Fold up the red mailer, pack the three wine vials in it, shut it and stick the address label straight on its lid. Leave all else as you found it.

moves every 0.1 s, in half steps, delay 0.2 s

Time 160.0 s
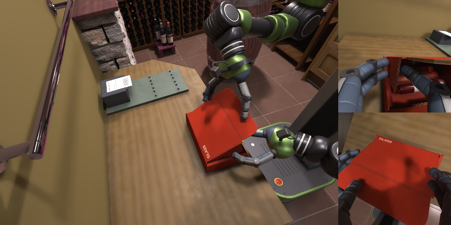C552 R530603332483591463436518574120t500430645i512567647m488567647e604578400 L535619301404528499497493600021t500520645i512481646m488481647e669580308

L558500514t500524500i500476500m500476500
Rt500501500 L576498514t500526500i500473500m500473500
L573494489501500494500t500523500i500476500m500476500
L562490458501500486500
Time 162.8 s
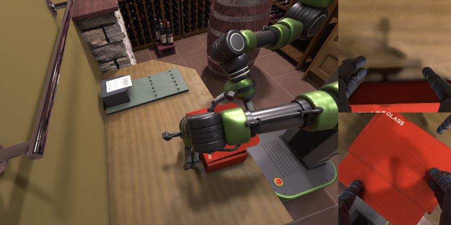C552 R536622331478591466416500555119t500431645i512567647m488567647e609579401 L497633310483598497486500599099t500559646i512442647m488442647e594557300

R502500500
L508498501
L519500504500498500500
L527500505
Rm500500501 L531500505
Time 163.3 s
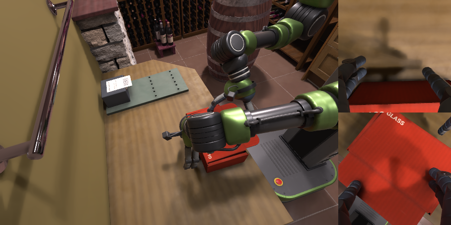C552 R536622331478592466416500555120t500431645i512567647m488568646e609579401 L498633310482598497486500599099t500559646i512442647m488442647e594557300

Rt500500501 L533500505
L531500505
R506508497503496510500m500499500 L525500506
R510518495506490519500
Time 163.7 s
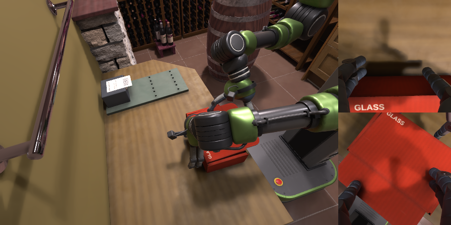C552 R536622331478592466416500555120t500431645i512567647m488569647e609579401 L502633311482598497485500599099t500559646i512442647m488442647e599561301

R513526493511484529500 L508500501
R515528492512482535500
R512530495516490537500 Lt500501500
R504532498518502536500
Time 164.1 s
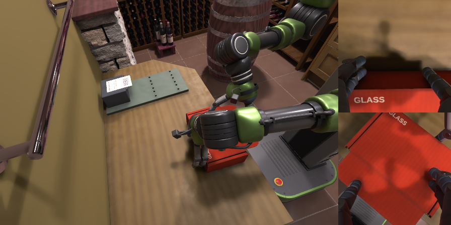C552 R537624331472590468414492551119t500431646i512567647m488568647e611580402 L504633311482598497485500599099t500559646i512442647m488442647e602564301

R496530498520516534500t500500499
R490528499519524530500
R486518499517530524500
R484512502514530519500
